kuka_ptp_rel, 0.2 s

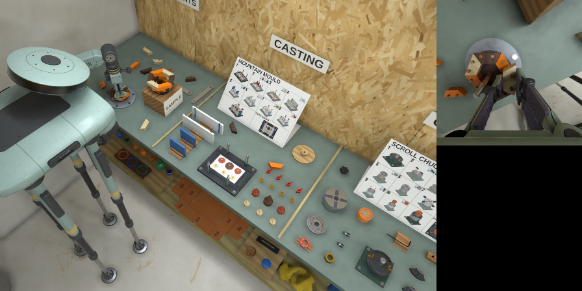R joints -107 104 64 132 62 99 -1, 475 187 90, 0 0 -100, -50 -87 0, 23. Torso joints 605. Base. Camera -208 -934 1318, 49 33 -81, 62 -78 5

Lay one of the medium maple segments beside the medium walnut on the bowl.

PTP_REL {A1 -0.01, A2 -0.46, A3 0.98, A4 0.51, A5 0.94, A6 -0.53, A7 -0.06}
GRIP(13.3)
